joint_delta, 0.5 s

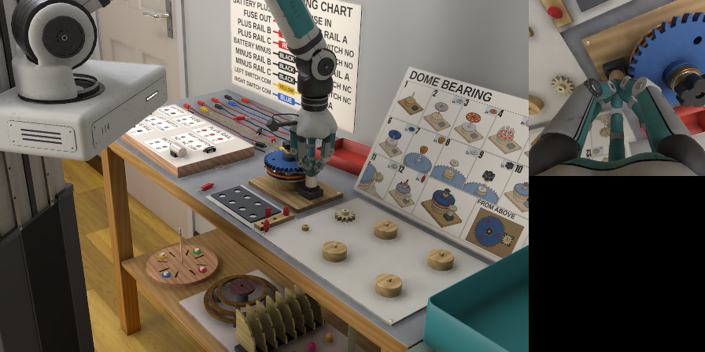R joints -46 50 99 3 31 -25, 430 399 72, -1 2 -100, 36 93 2, 1, tips 0 -8 147, 8 -3 145, 5 7 146, -5 7 145, -7 -3 146. Torso joints 815. Base. Camera 686 -938 682, -24 87 -42, 96 27 0

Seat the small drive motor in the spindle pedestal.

R500504498500498499502t500499500i501500500m500501500r500501500l499500500
